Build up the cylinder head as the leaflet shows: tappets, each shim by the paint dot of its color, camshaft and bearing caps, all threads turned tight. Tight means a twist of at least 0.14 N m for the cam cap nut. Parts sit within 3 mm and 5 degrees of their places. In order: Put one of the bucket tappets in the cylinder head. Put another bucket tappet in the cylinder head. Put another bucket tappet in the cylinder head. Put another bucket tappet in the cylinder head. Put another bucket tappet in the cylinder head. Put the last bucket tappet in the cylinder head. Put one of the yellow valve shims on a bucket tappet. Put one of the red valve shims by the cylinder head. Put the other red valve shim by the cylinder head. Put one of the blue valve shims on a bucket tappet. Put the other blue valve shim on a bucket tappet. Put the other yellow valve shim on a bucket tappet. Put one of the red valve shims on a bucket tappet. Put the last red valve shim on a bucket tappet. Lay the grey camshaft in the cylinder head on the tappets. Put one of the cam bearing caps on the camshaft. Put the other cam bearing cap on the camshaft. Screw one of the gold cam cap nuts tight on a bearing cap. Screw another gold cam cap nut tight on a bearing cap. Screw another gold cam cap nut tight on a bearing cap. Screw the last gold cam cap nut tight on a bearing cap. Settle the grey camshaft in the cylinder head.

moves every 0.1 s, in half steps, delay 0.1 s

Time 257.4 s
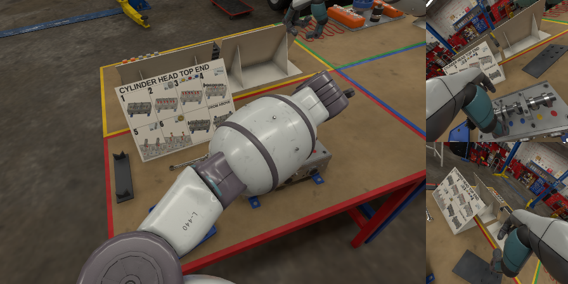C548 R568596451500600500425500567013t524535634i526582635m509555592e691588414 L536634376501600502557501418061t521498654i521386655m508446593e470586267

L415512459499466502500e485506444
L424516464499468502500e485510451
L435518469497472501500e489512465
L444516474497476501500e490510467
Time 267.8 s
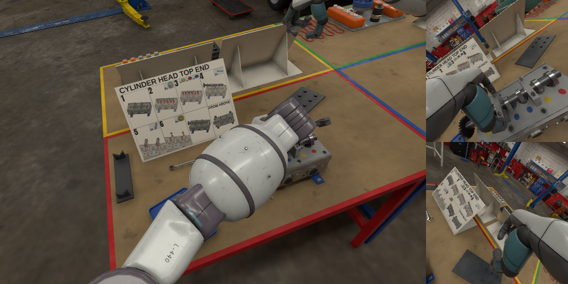C548 R568595451500600500425500567013t524535634i526582635m509555592e690588414 L532649378499600500534500406045t521486653i521398655m509444579e466595262

hold
Lt501487499i501512499
L500504500t500498500i500502500
L496494498t500501500i500499500
L492466498
L480444494
L462444486500504500500i501500500m500501507e497486460
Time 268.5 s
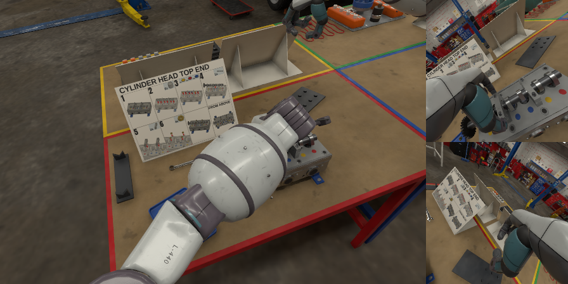C548 R568596451500600500425500567013t524535634i526582635m509555592e690588414 L531646377499600501534501406048t521488653i521396655m509444579e466595262

L450456482498506499500t500495500i501504500m500501513e492494448
L449470481498508499500t500499500i501500500m500500508e493502453
L450484480498510499500m500500507
L442492473498512499500i500498500m500500504
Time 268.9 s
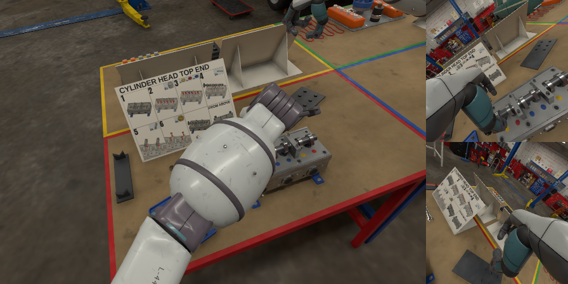C548 R568595451500600500425500566013t524535634i526582635m509555592e690588414 L520635373500600500529500404044t521486653i522398655m509445589e465594249

L432500461496514498500
L428510452496516498500e492528423
L431518447496516498500
L442520451497512501500
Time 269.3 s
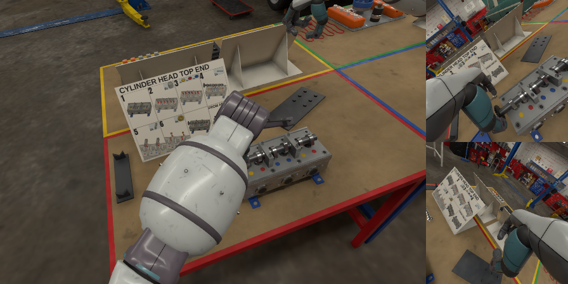C548 R568596451500600500425500567013t524535634i526582635m509555592e691588414 L508636366501600498519498402045t521487653i522397655m509446593e463599238

L454524459497510501500
L463524464496512500500
L460528460496512498500
L454536450496514498500e505524439
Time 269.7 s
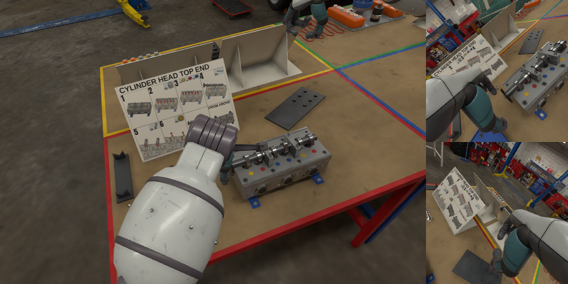C548 R568595451500600500425500567013t524535634i526582635m509555592e691588414 L497641356500600496510496401045t521487653i522397655m509446593e463606225

L450546441496516500500
L453550436496516500500
L458554439496516500500
L468550451497514501500
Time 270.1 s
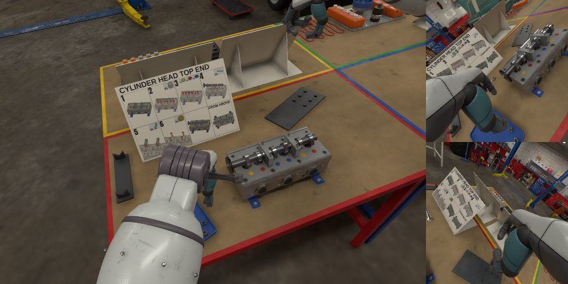C548 R568595451500600500425500567013t524535634i526582635m509555592e691588414 L487650343500600493498493400045t521487653i522397655m509446593e464613210

L478546461497512501500
L483544464496510500500
L483546464496510500500
L482554461497512501500
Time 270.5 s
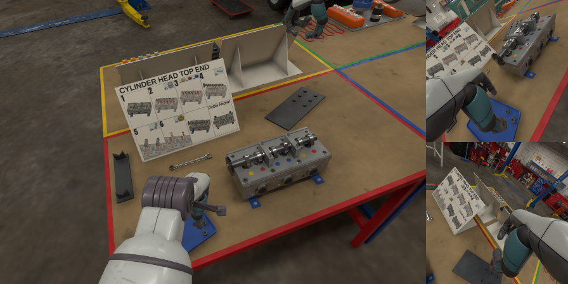C548 R568595451500600500425500567013t524535634i526582635m509555592e691588414 L481662333499600491488491401045t521487653i522397655m509446593e467619199

L484558462497512501500
L489554474498508499500
L494542486
hold
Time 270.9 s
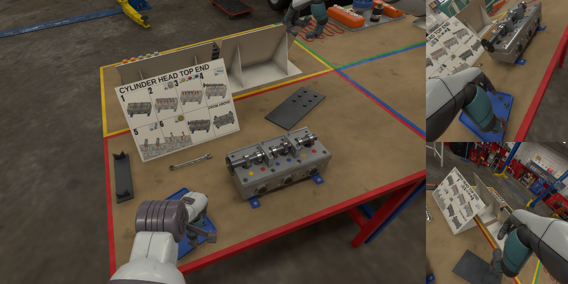C548 R568595451500600500425500566013t524535634i526582635m509555592e691588414 L478673326498599490481489402045t521487653i522397655m509446593e469622194

L500504500
hold
hold
L499502497
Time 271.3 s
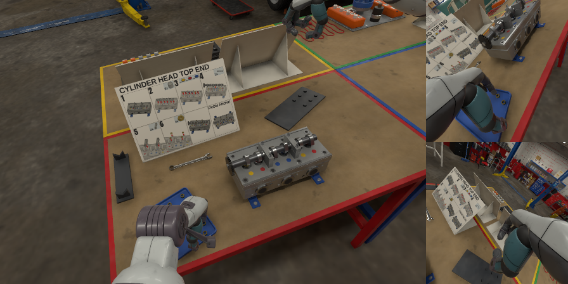C548 R568595451500600500425500567013t524535634i526582635m509555592e691588414 L478675325498599489481489402045t521487653i522397655m509446593e469623193

L499506497
L498508495
L498508495
L499508497
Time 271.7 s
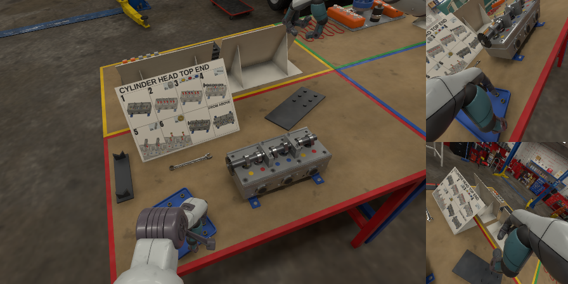C548 R568595451500600500425500567013t524535634i526582635m509555592e691588414 L477676325498599489481489402045t521487653i522397655m509446593e470623193

L500508500
L500506500
L500506500
L500506500
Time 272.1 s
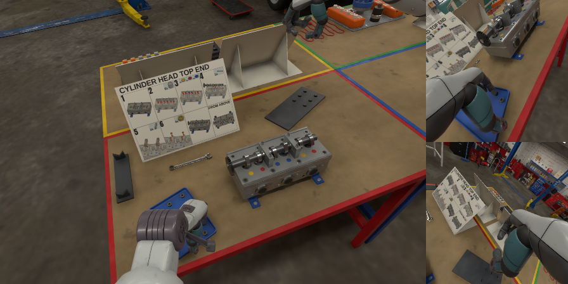C548 R568595451500600500425500567013t524535634i526582635m509555592e691588414 L477678324498599489481489402045t521487653i522397655m509446593e470624192

L500506500
L500506500
L500500500
hold
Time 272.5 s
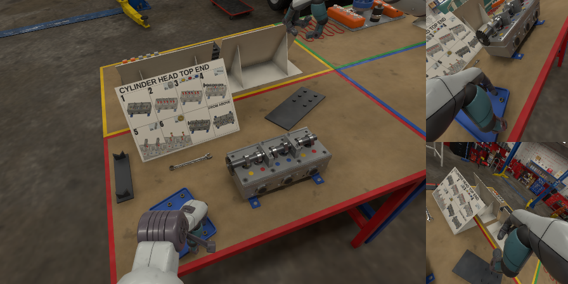C548 R568595451500600500425500567013t524535634i526582635m509555592e691588414 L477679324498599490481490402045t521487653i522397655m509446593e470624192

hold
hold
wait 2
L492500493i499500500
L485500485
